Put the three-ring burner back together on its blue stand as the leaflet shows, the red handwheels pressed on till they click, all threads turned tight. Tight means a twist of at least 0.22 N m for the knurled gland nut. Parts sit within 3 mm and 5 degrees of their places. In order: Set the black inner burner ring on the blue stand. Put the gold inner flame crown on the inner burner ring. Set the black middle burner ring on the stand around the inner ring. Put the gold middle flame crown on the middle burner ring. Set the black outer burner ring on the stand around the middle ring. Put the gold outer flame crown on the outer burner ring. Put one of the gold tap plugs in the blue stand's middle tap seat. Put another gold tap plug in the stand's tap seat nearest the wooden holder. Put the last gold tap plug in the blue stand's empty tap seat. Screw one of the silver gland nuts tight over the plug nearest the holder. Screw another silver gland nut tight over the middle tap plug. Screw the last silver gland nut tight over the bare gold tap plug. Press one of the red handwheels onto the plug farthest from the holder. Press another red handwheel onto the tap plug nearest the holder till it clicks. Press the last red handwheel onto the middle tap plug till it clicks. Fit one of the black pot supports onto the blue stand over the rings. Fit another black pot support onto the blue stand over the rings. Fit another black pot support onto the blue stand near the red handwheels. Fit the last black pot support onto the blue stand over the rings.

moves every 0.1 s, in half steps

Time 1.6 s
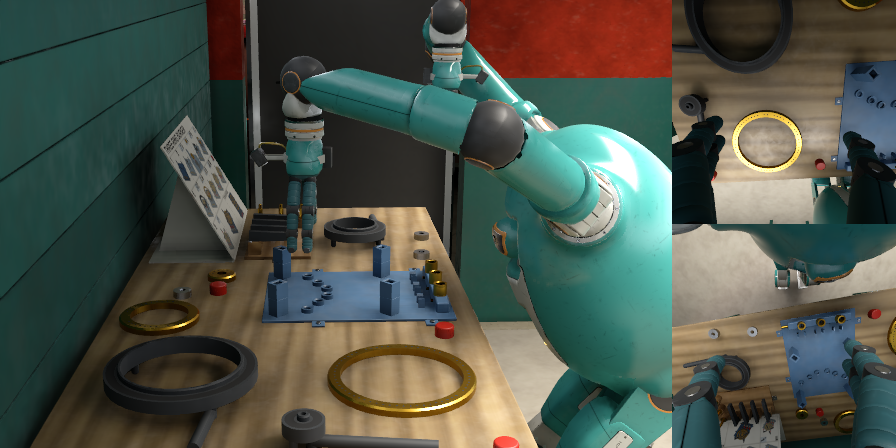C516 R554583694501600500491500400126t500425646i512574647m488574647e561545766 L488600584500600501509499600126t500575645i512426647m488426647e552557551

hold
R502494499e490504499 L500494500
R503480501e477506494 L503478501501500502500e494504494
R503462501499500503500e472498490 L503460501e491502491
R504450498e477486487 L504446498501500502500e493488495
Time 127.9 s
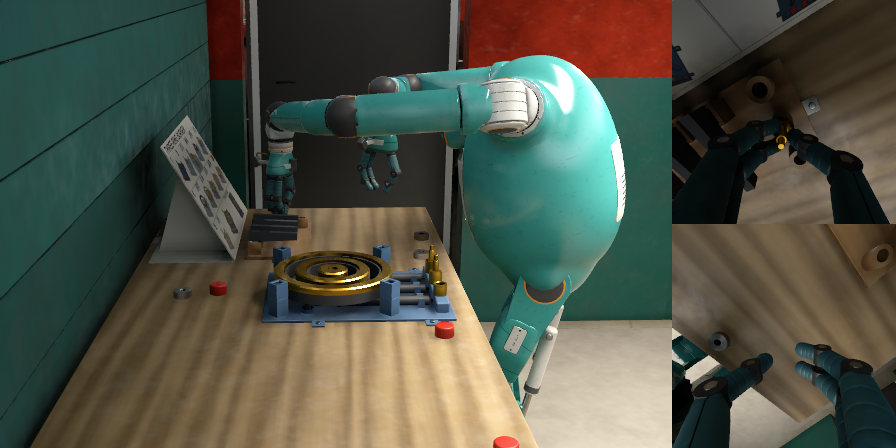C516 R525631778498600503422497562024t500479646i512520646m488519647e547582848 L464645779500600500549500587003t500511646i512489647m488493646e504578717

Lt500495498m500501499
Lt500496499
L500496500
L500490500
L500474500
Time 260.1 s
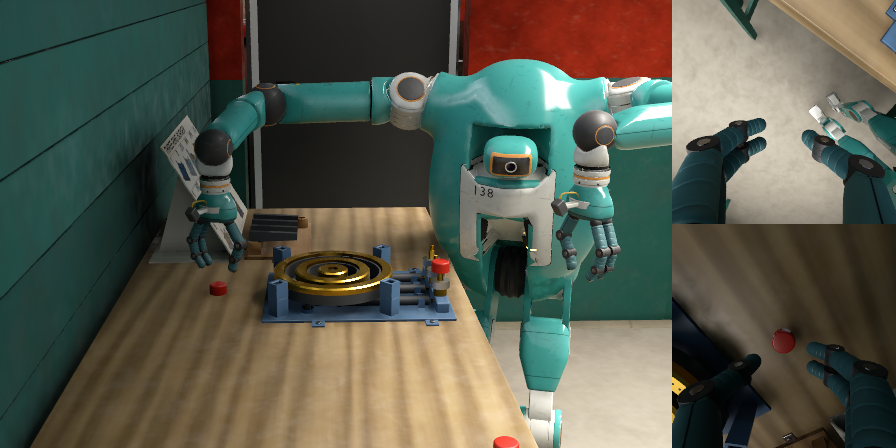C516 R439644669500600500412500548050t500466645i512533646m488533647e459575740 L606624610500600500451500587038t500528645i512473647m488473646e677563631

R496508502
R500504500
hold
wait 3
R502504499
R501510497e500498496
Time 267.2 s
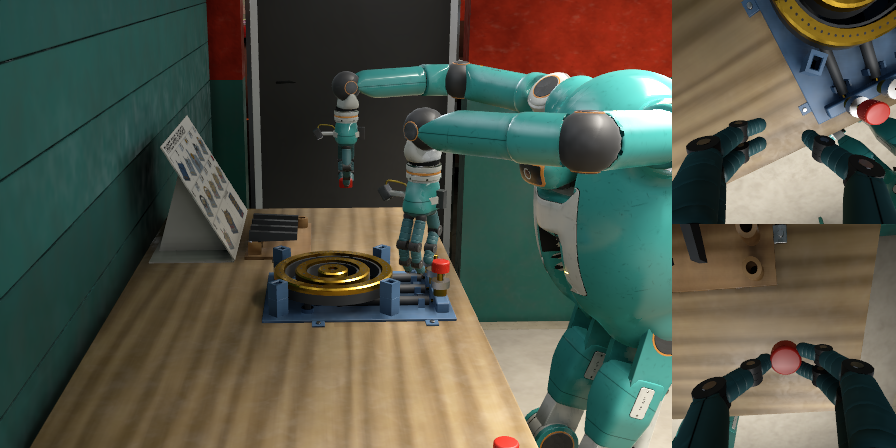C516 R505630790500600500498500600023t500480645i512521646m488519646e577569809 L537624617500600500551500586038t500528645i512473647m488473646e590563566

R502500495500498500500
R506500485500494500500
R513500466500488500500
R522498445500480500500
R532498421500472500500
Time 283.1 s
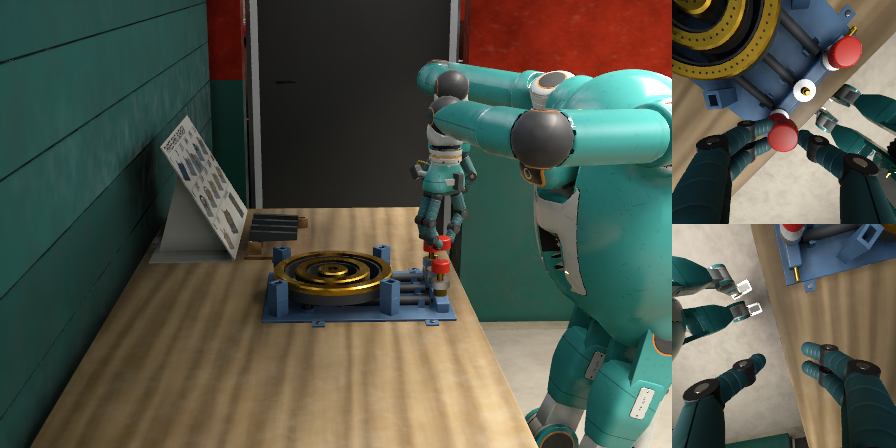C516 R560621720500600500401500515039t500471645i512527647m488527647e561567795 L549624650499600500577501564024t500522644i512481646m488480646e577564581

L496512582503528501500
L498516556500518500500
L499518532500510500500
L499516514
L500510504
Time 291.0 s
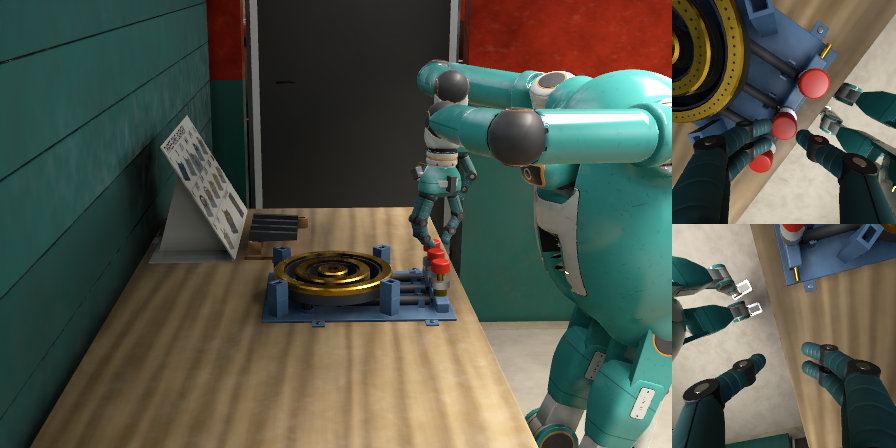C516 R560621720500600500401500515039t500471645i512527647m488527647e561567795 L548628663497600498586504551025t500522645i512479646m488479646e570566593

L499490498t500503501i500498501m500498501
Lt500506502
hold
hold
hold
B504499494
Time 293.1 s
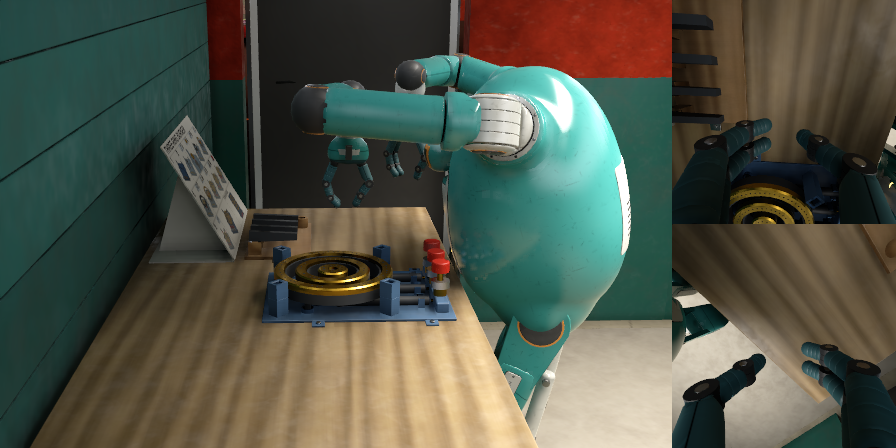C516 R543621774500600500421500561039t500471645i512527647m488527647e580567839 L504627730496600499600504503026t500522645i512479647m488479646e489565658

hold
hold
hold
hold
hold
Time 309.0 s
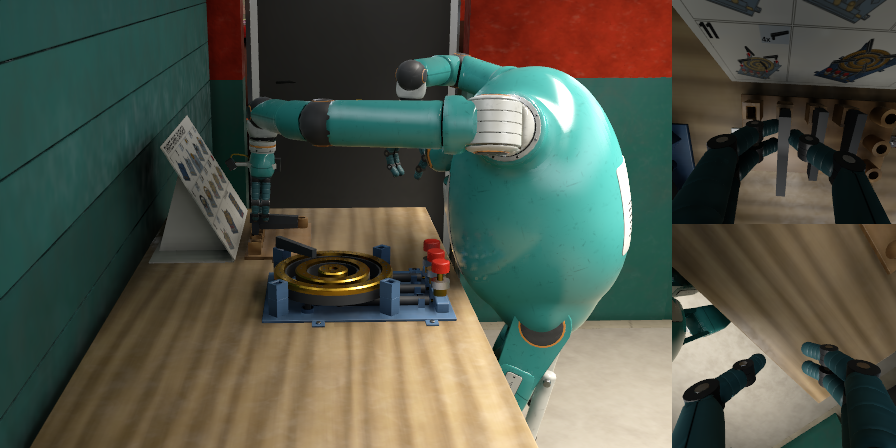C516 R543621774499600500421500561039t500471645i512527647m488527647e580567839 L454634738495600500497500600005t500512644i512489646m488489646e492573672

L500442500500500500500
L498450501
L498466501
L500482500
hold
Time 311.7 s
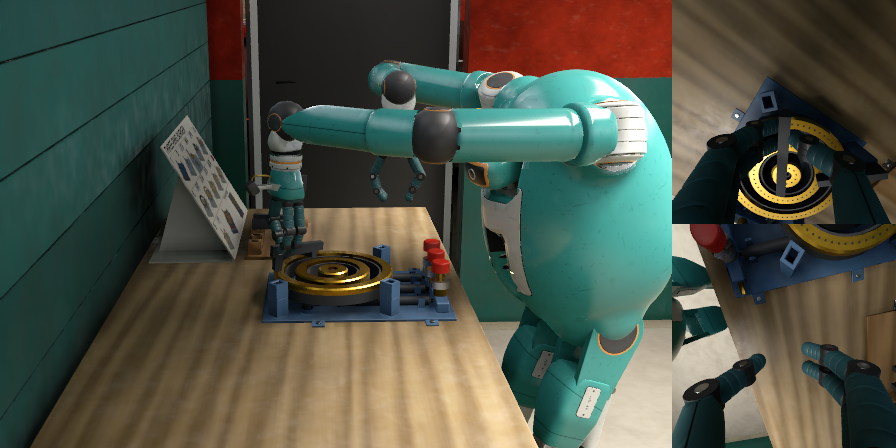C516 R532621720500600500401500513039t500471645i512527647m488527647e532567794 L474625644496600498447500585005t500512644i512489646m488489646e540568606

hold
L500498496500496500500
L500496491502492499500
L499496482503482496500
L498496471504472495500
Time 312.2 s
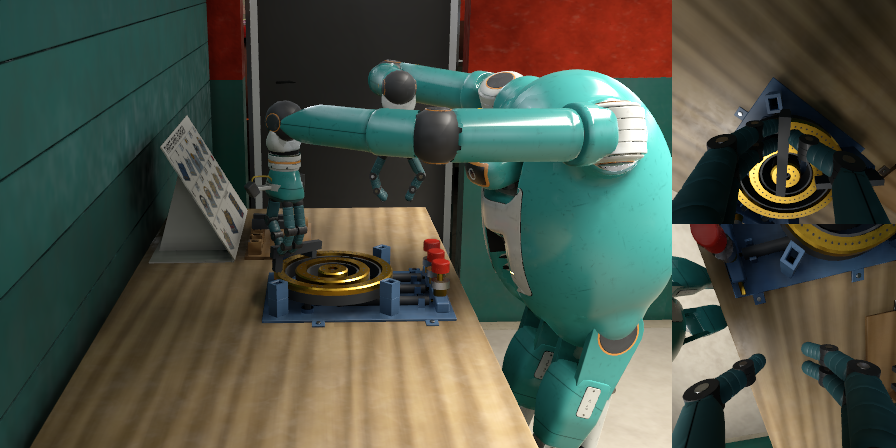C516 R532621720500600500401500513039t500471645i512527647m488527647e532567794 L474625642497600498441500581005t500512644i512489646m488489646e540568605

L495498471504470495500
L497500474504476495500
L500502487503486496500
L500502496
L500502500
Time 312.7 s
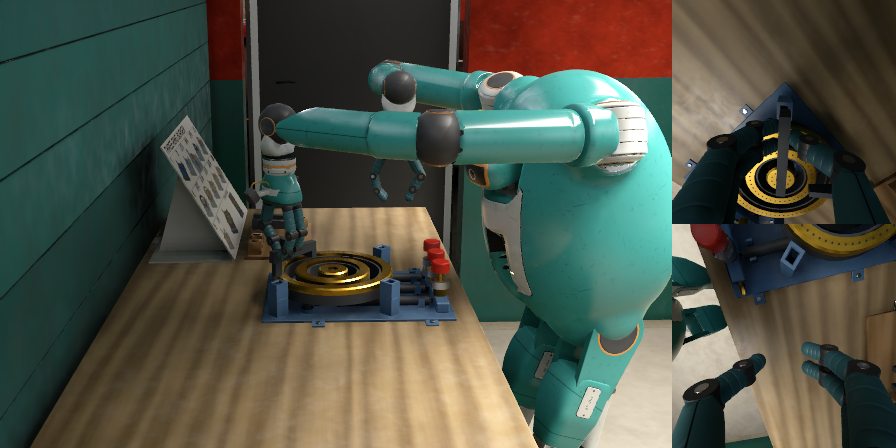C516 R532621720500600500401500513039t500471645i512527647m488527647e532567794 L473625637500600501428500569005t500512644i512489646m488489646e540568604

hold
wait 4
L500500500
L501504502499500498500
L501508502497498495500
L501508502
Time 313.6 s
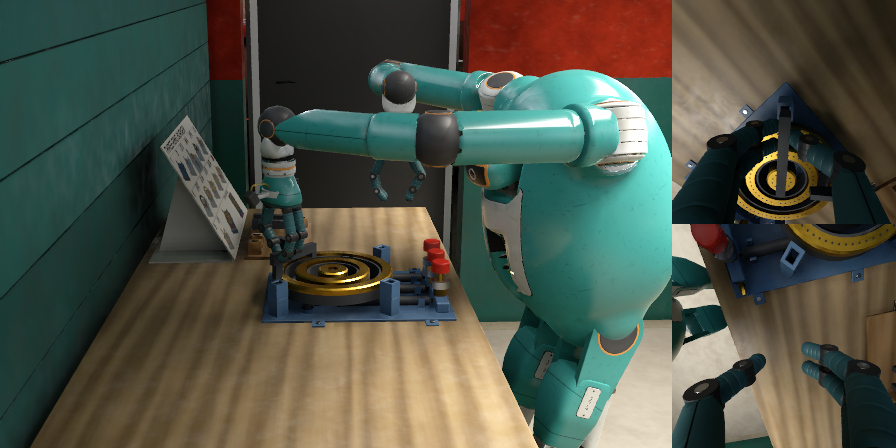C516 R532621720500600500401500513039t500471645i512527647m488527647e532567794 L473626637501600500428501569005t500512644i512489646m488489646e540569606

L499508503498500496500
L500510500
L500512500
L500510500
L500510500
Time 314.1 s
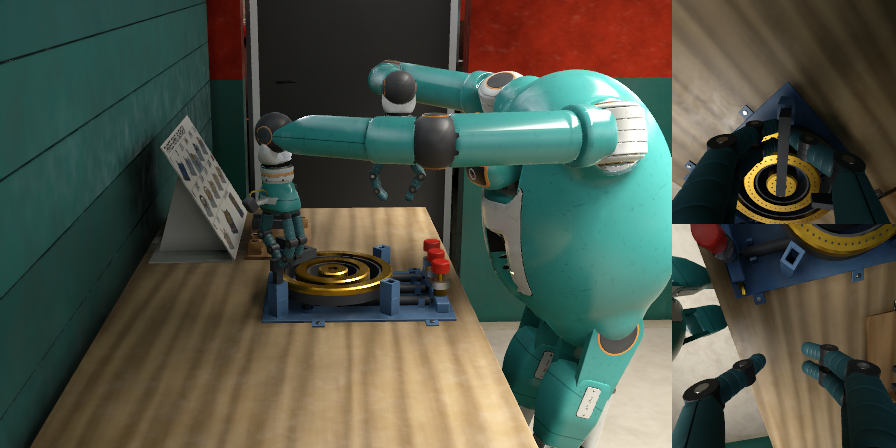C516 R532621720500600500401500513039t500471645i512527647m488527647e532567794 L473629637503600499428503569005t500512644i512489646m488489646e539570608

L500510500
L500510500
L500510500
L500510500
L502512499
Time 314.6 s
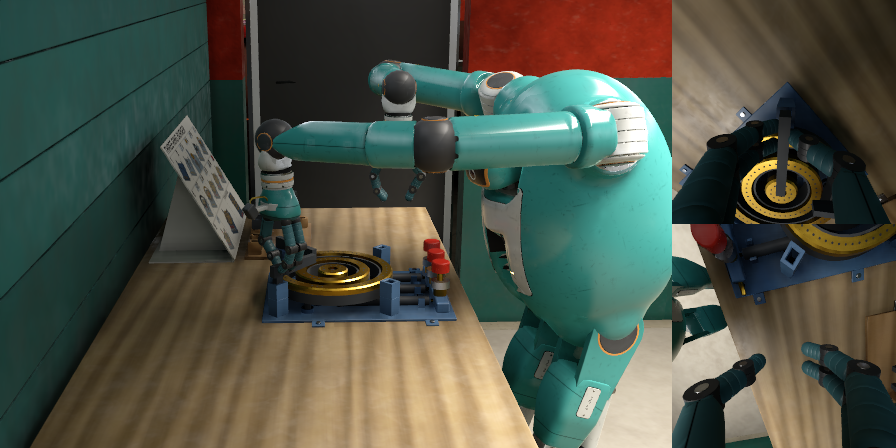C516 R532621720500600500401500513039t500471645i512527647m488527647e532567794 L473632637503600499428503569005t500512644i512489646m488489646e539572608

L502510499
L500510500
L500510500t500473485m500524487
L500510500
L500508500
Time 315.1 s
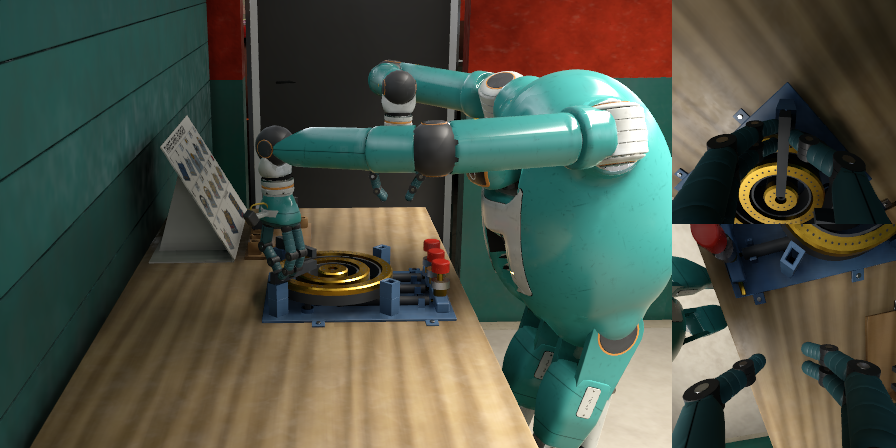C516 R532621720500600500401500513039t500471645i512527647m488527647e532567794 L473635637503600499428503569005t500512644i512489646m488489646e539573608

L500510500
L500498500
hold
hold
hold
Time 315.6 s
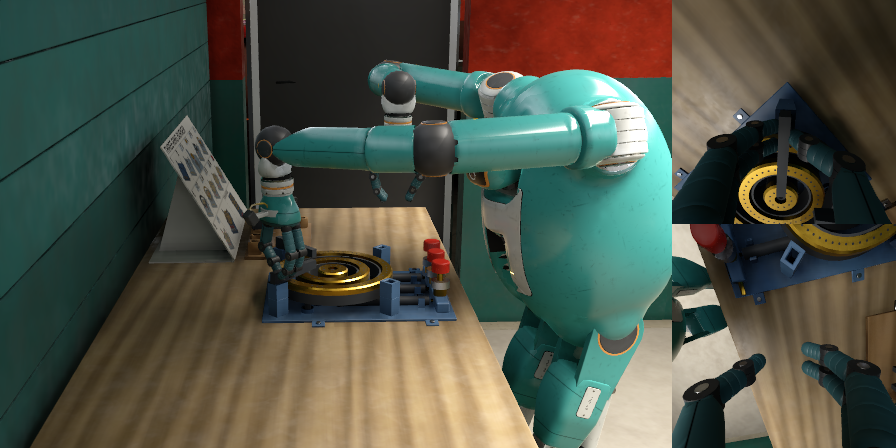C516 R532621720500600500401500513039t500471645i512527647m488527647e532567794 L473635637504600499428503569005t500512644i512489646m488489646e539573608

L500500500
hold
Lt500479489i500517492m500518491
Lt500493497i500506498m500506498
Lt500501500i500499500m500499500
Lt500502500i500498500m500498500
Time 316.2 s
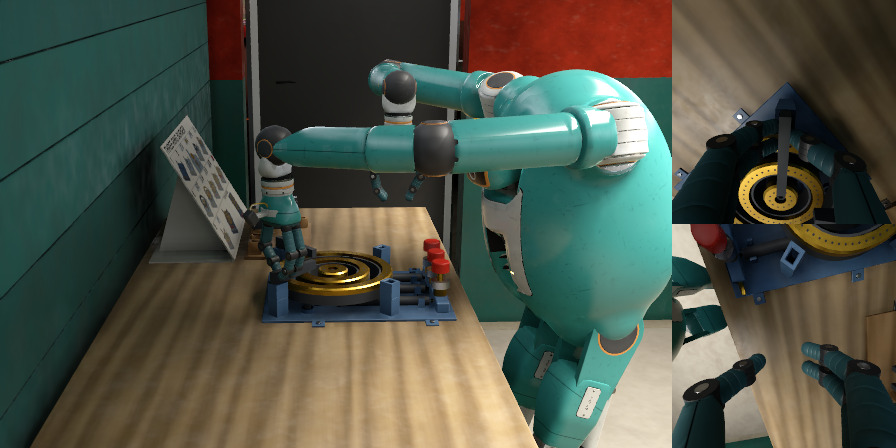C516 R532621720500600500401500513039t500471645i512527647m488527647e532567794 L473635637503600499428503569008t500513645i512488646m488488646e539573608

Lt500503500i500497500m500497500
L500502500t500503500i500496500m500496500
Lt500505500i500495500m500495500
hold
Lm500497500
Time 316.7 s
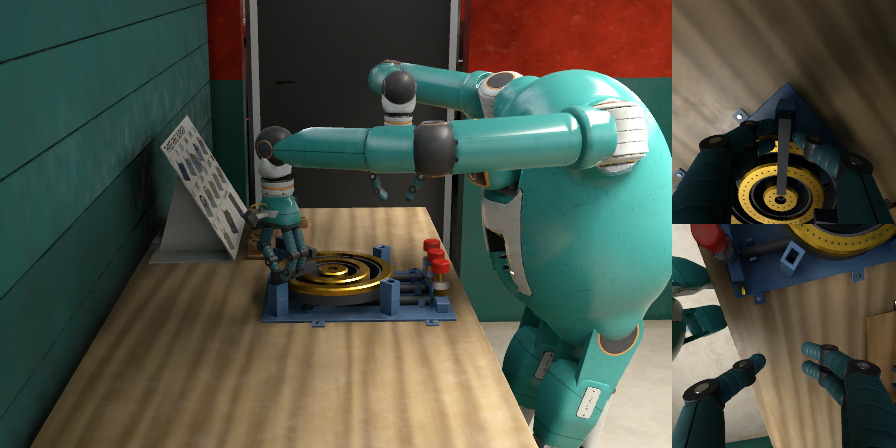C516 R532621720500600500401500513039t500471645i512527647m488527647e532567794 L473635637503600499428503569019t500519645i512483646m488483646e539574608

R496500502500502500500t500505500i500495500m500494500 L500498500
R493500504500504500500 L500496500
R479502511500510500500i500495500 L500488500
R460506524500520500500t500503499i500497499m500497499 L500478500
R441508534501530502500t500509498i500493498m500493498 L500470500
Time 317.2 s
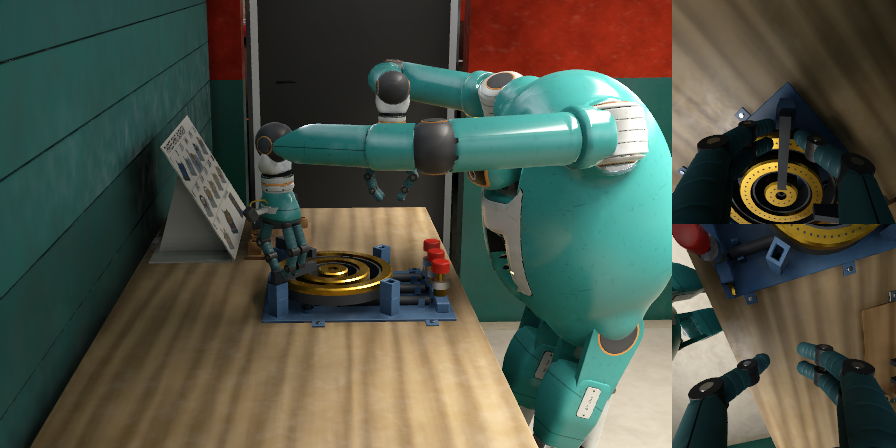C516 R527622722500600500402500521029t500476645i512522647m488522647e534567797 L473633637503600499428503569021t500520645i512482646m488481646e539572608

R425510543499540503500t500502500i500498500m500498500 L500468500
R417512549499544503500t500505499i500496499m500496499 L500472500
R414512551499546503500t500497501i500503501m500503501 L500482500
R411512550499546503500t500497501 L500492500
R411512550501546502500
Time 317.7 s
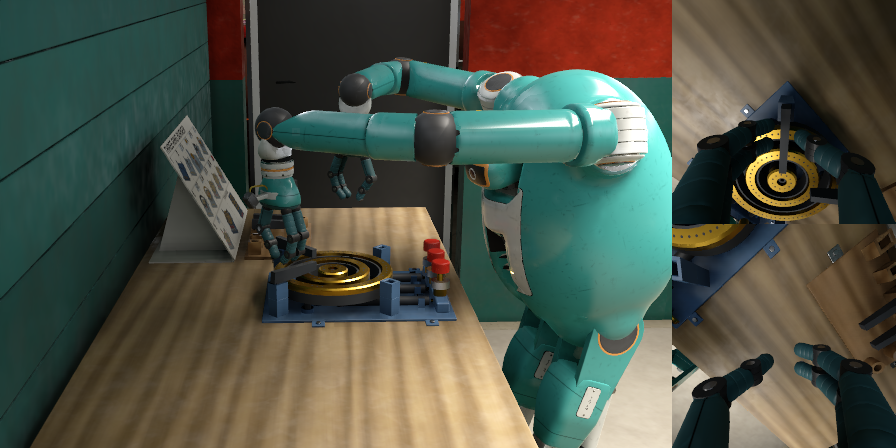C516 R506625735498600499418499558023t500479645i512520646m488520646e539567802 L473627637503600499428503569021t500520645i512482646m488481646e539569608

R413512549499546503500
R413512549499546503500m500501500
R413512549499546503500
R413514549499546503500
R413514549499546503500
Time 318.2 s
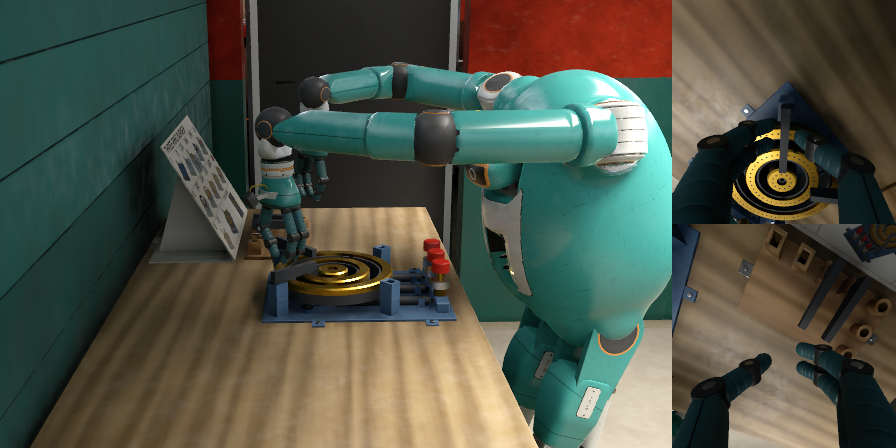C516 R482628748497600500450499587026t500478645i512521646m488521647e537570800 L473627637503600499428503569021t500520645i512482646m488481646e539569608

R413512549499546503500
R415512548499546503500e474508473
R416514547499544503500
R426514540499538503500
R444514530499530503500
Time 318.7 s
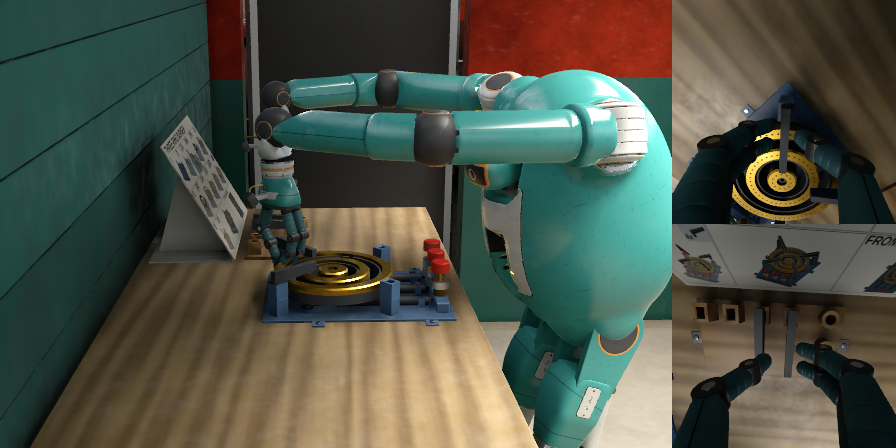C516 R461632760496600500486499599027t500478645i512521646m488521647e530573792 L473627637503600499428503569021t500520645i512482646m488481646e539569607

R466512521499520503500
R485508510
R495504503
R497502499
R499502498500502500500
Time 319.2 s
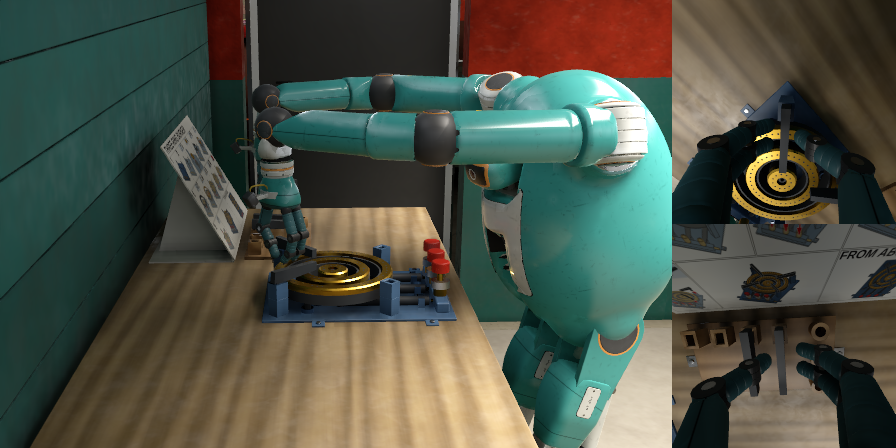C516 R455634763495600500497500600027t500478645i512521646m488521647e528575790 L473627637503600499428503569021t500520645i512482646m488481646e539569607

hold
R500500500500500500500
hold
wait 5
R500502500 L498502501
R502506499
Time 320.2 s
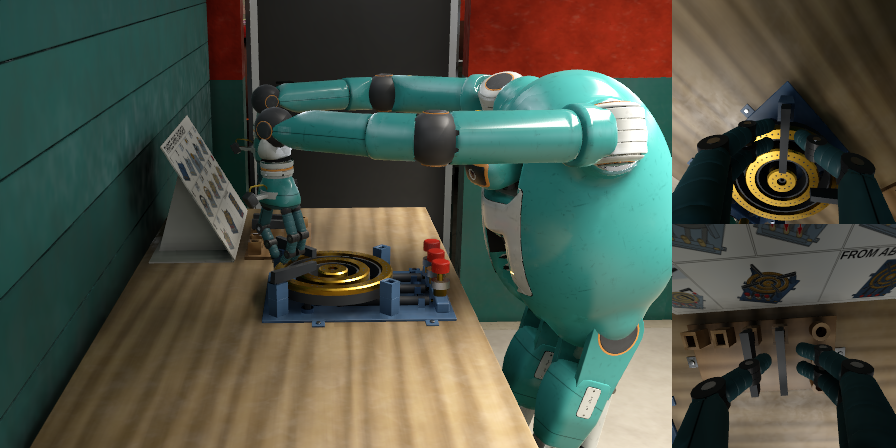C516 R455634763495600500498500600027t500478645i512521646m488521647e528575789 L473627637503600499428503569021t500520645i512482646m488481646e539569608

R503514496500498500500 L500500500
R502522495
R502528495
R501530497t500504500i500496500m500496500
R499530498t500505500i500495500m500495500
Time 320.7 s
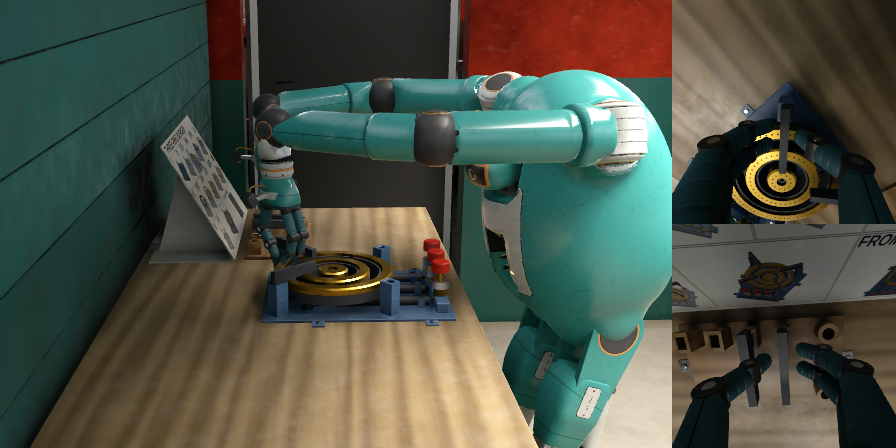C516 R455639762495600500497500600026t500478645i512521646m488521647e528578789 L473627637503600499428503569021t500520645i512482646m488481646e539569608

R497528499t500505500m500495500
R500518500t500505500i500495500m500495500
R500508500t500505500i500495500m500495500
Rt500505500i500495500m500495500
R500502500498498501500t500505500i500495500m500495500
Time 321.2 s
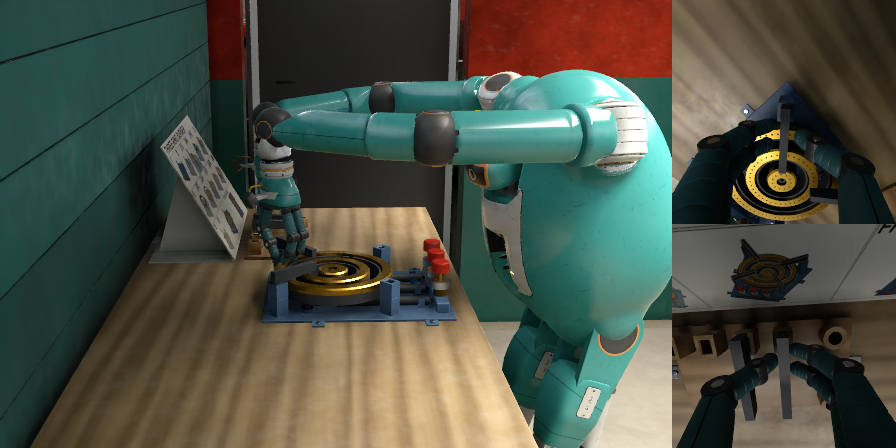C516 R455644762495600500497500600010t500486646i512513647m488513647e527580789 L473627637503600499428503569021t500520645i512482646m488481646e539569608

Rt500499500i500495500m500498500
R500500500500500500500t500511495i500492496m500492496
Rt500522488i500484492m500483492
Rt500531481i500478488m500477488
Rt500529482m500478489
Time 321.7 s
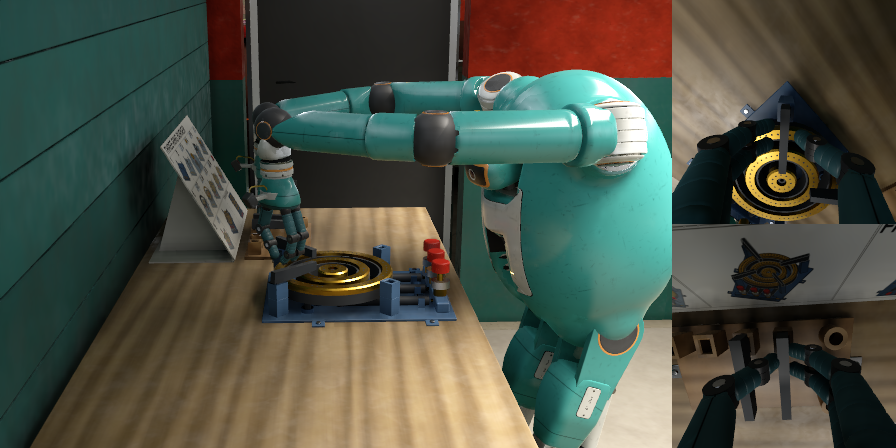C516 R455644762495600500496500600006t500488645i512511646m488511646e528580789 L473627637504600499428503569021t500520645i512482646m488481646e539569608

hold
Ri500478489
Rt500528484
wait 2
R500496500
hold
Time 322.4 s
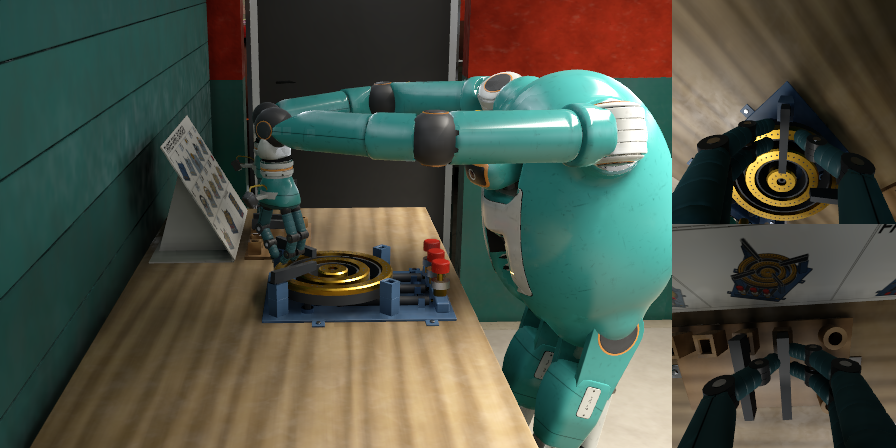C516 R455644762495600500497500600006t500488644i512511646m488511646e528580789 L473627637503600499428503569021t500520645i512482646m488481646e539569608

hold
hold
R500496500
R500488500
R500470500500498500500
R502452499500494500500
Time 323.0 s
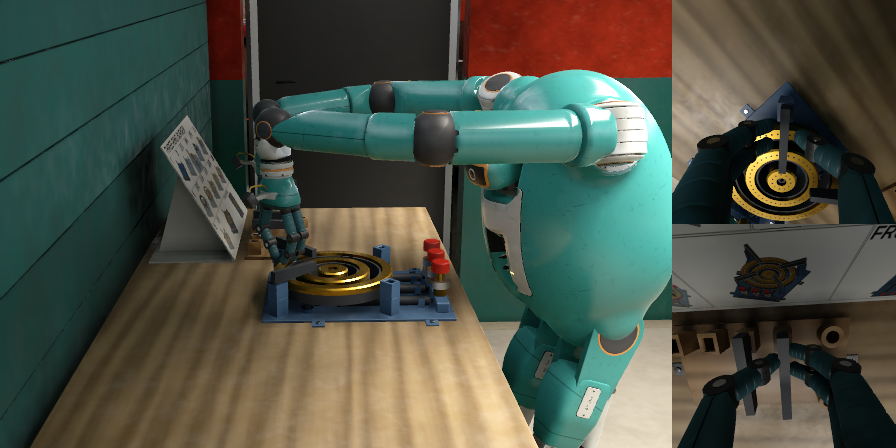C516 R455641762495600500496500600006t500488644i512511646m488511646e528578789 L473627637503600499428503569021t500520645i512482646m488481646e539569608

R504436498500478500500
R504424495502460499500
R512426489504438500500e502462504
R522440477504422500500e505468504
R536464462505414497500e507480508
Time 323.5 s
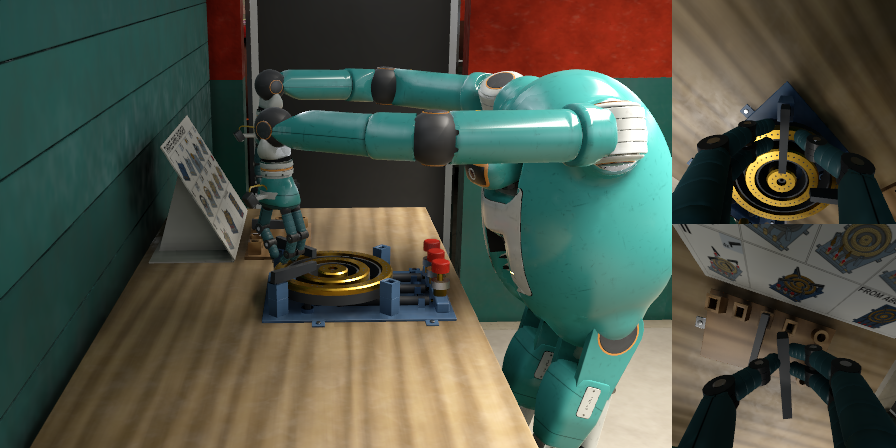C516 R458624760494600500454498589006t500488644i512511646m488511646e529570791 L473627637503600499428503569021t500520645i512482646m488481646e539569608

R547482448505410497500e507490510
R554496437505408497500e507496510
R557492433504408498500
R559498432504408498500
R560500434504408498500
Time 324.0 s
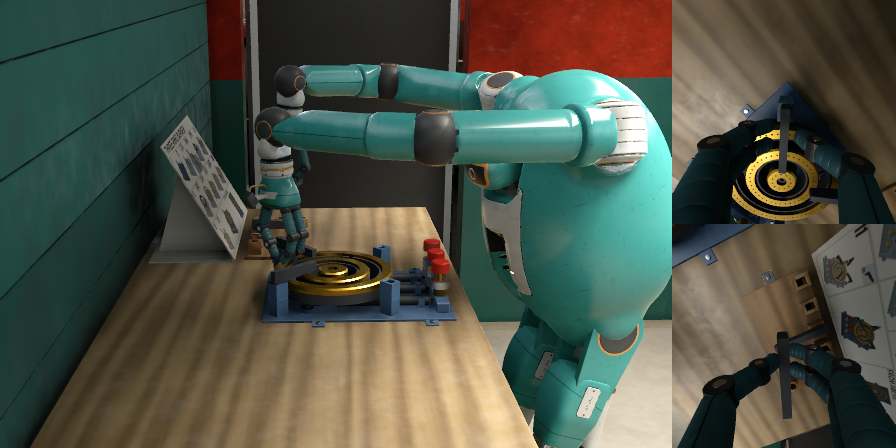C516 R470621745496600500405496532006t500488644i512511646m488511646e530569793 L473627637503600499428503569021t500520645i512482646m488481646e539569608

R560500434504408498500
R559498432503408496500
R560500431503408496500
R559498432502408499500e485500481
R559498432502408499500e482500476
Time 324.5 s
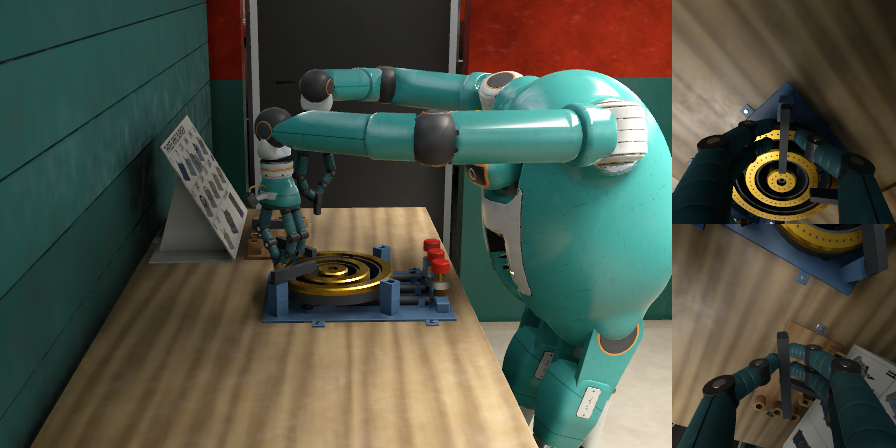C516 R487621727497600500414498449006t500488644i512511646m488511646e528570789 L473627637503600499428503569021t500520645i512482646m488481646e539569608

R559498432504410498500e479504470
R560498431504408498500e478506464
R560500431501408497500e476508460
R560500431501408497500e474508457
R560500434502408499500
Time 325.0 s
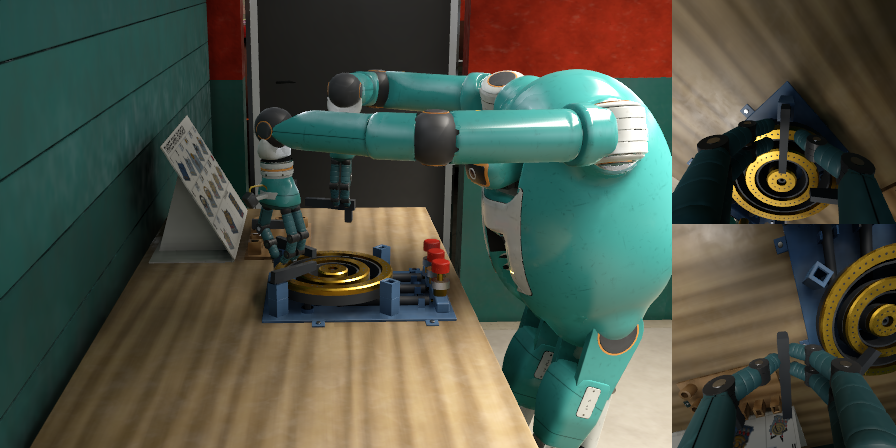C516 R504622707499600500490500401006t500488644i512511646m488511646e521572779 L473627637504600499428503569021t500520645i512482646m488481646e539569608

R559496432502408499500
R560500434502410499500
R554506439501418497500
R545508448499430498500
R531514465499452498500
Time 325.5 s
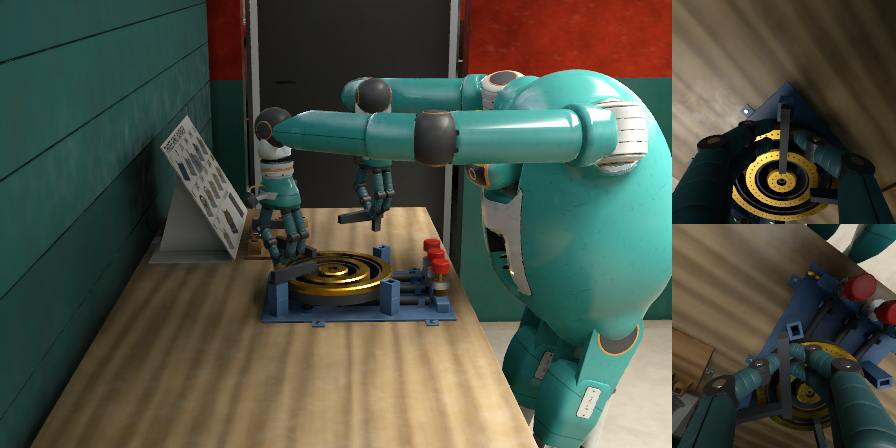C516 R519622691500600500563500422006t500488644i512511646m488511646e515574764 L473627637503600499428503569021t500520645i512482646m488481646e539569608

R518518479500472500500
R509516491500488500500
R504508498
R500502500
hold
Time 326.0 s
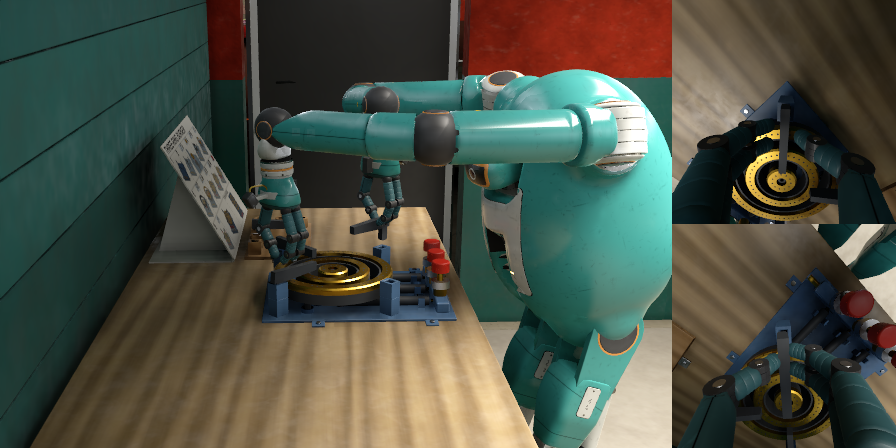C516 R521626688500600500572500431006t500489644i512511646m488511646e514577761 L473627637503600499428503569021t500520645i512482646m488481646e539569608

R500500500
Rt500527484i500477488m500477488
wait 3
R500500500498500501500
R499502498497498499500
R497504499495498496500
R497506499495500496500
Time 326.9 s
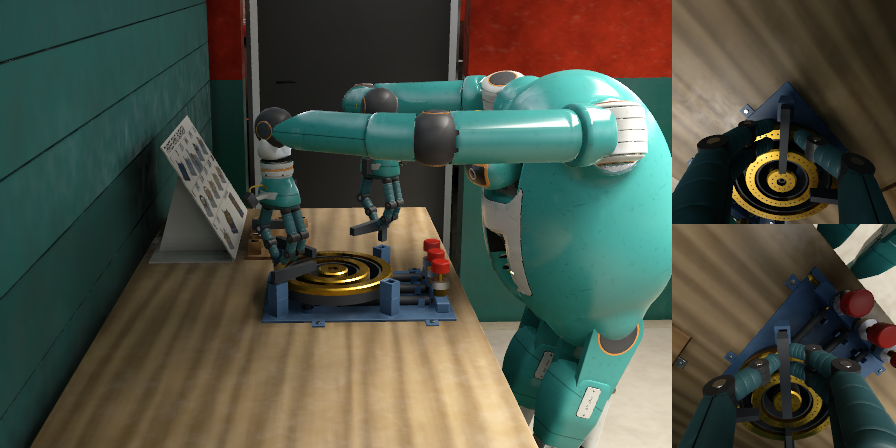C516 R521626688501600499573499432006t500488644i512511646m488511646e515578762 L473627637503600499428503569021t500520645i512482646m488481646e539569608

R497506499494500497500
R497506499494498497500
R498508501495498496500
R500508500496500497500
R499508498
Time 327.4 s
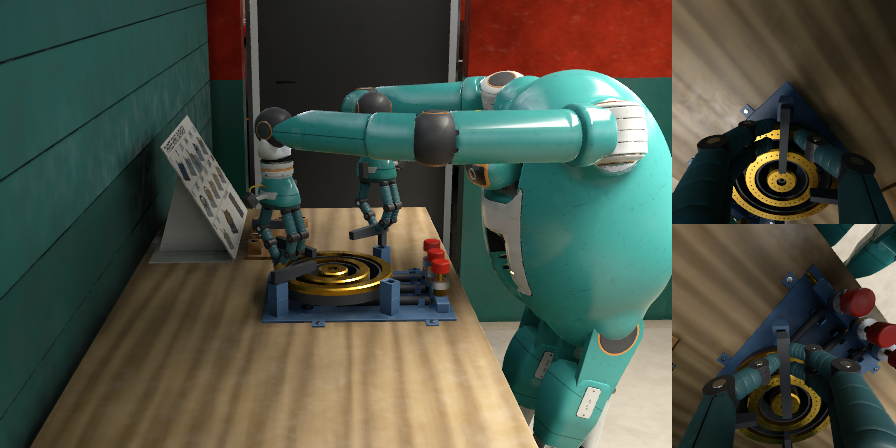C516 R521629687505600494573493432006t500488644i512511646m488511646e516580765 L473627637503600499428503569021t500520645i512482646m488481646e539569608

R500510500
R500512500
R500510500
R502508499
R502510499
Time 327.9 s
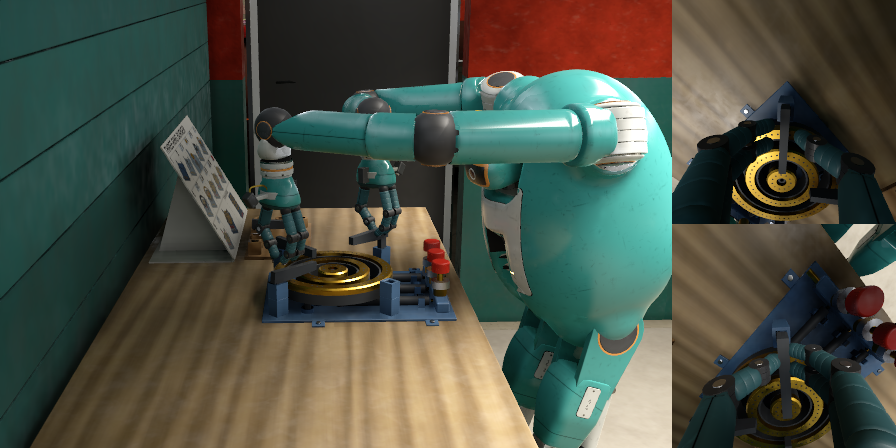C516 R521632687505600494573492432006t500488644i512511646m488511646e516582765 L473627637503600499428503569021t500520645i512482646m488481646e539569608

R500510500
R500510500
R500510500
R500510500
R500510500
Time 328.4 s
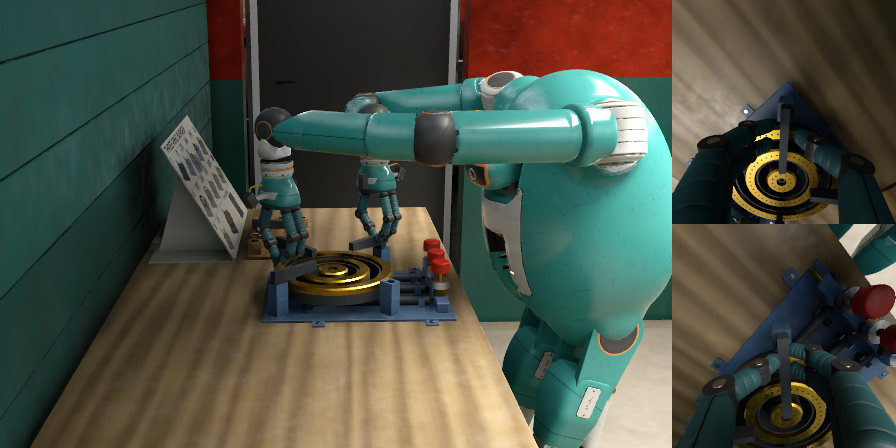C516 R521634687505600494573492432006t500488644i512511646m488511646e516583765 L473627637503600499428503569021t500520645i512482646m488481646e539569608

R500510500
R500510500
R500510500
R500508500
R500498500 L500500500
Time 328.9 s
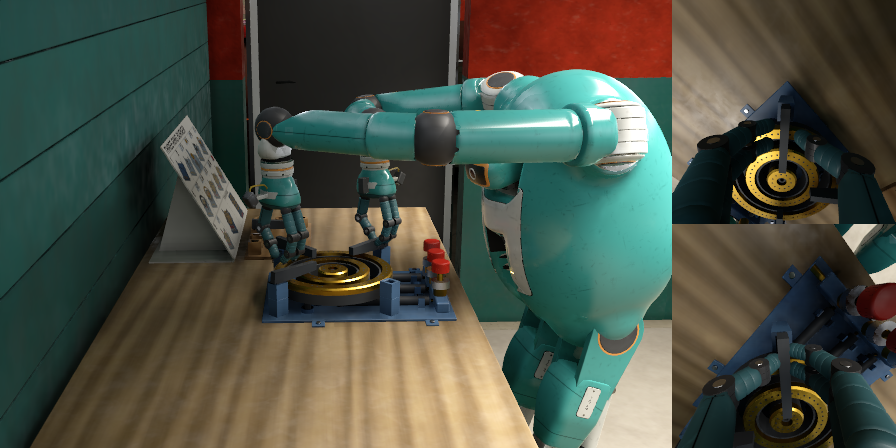C516 R521637687505600494573492432005t500489644i512511646m488511646e517584765 L473627637503600499428503569021t500520645i512482646m488481646e539569608

hold
hold
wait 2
R500500500t500526485
Rt500524487i500479489m500479489
Rt500511495i500490496m500490496
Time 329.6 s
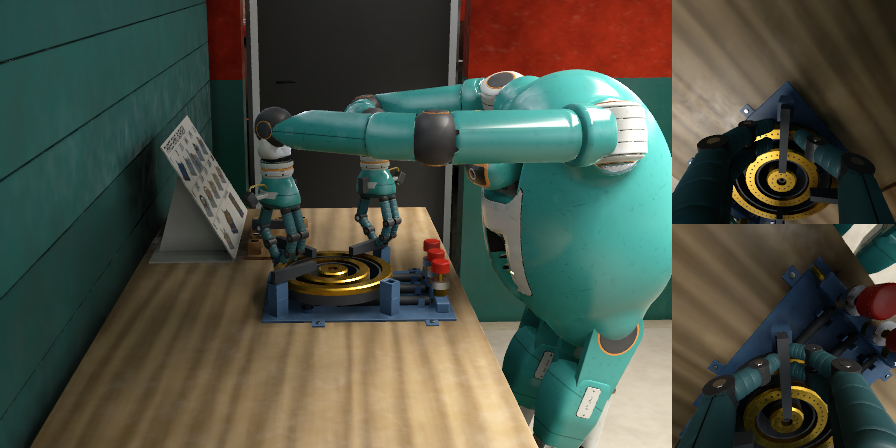C516 R521637687505600494573492432006t500489644i512511646m488511646e516584765 L473627637503600499428503569021t500520645i512482646m488481646e539569608

Rt500499500i500501500m500501500
Rt500498500i500502500m500502500
Rt500497500i500503500m500503500
Rt500497500i500503500m500503500
Rt500495500i500505500m500505500
